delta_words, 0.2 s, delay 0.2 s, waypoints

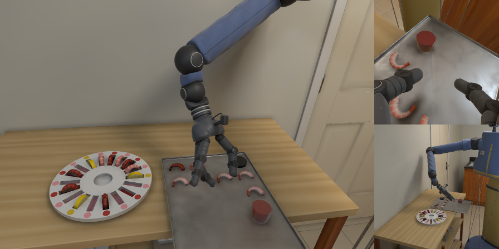R 124 479 561, 37 71 -60, -76 -14 -63, 96, tips 0 -35 175, 15 124 157, -15 43 178. Base. Camera 567, 2 49 87, 100 -3 0

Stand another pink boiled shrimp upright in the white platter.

R right 87 down 21 away 11 tipnear 15 cw 22 tipright 7 open 1t500499501i500502498m500500501 B500500500
